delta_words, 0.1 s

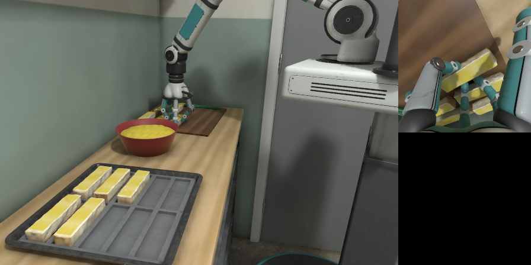R -85 352 1132, 1 100 0, -96 1 27, 38, tips 0 -27 146, 113 -37 129, 16 22 147, -16 22 147, -113 -37 129. Base. Camera 1205, 1 34 94, 100 -2 0

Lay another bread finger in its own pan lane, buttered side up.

R right 0 close 5t500502499i498500502m499498499r502498499l501500501 B500500500
